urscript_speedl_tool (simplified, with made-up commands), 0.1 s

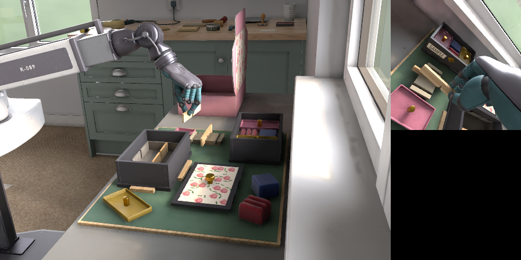R -37 384 1089, -6 100 -8, 93 3 -37, 0, tips 15 40 122, 24 56 121, 6 55 123, -8 29 66, -17 31 57. Base. Camera 502, -2 38 93, 100 4 0

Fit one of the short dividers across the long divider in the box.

speedl(in_tool([-0.076, -0.015, 0.002, 0.18, 0.08, 0.66]), a=5)
rq_move(255)
set_thumb([0.000, 0.000, 0.000])
set_index([0.000, 0.000, 0.000])
set_middle([0.000, 0.000, 0.000])
set_ring([0.000, 0.000, 0.000])
set_little([0.000, 0.000, 0.000])
set_base([0.000, 0.000, 0.00])
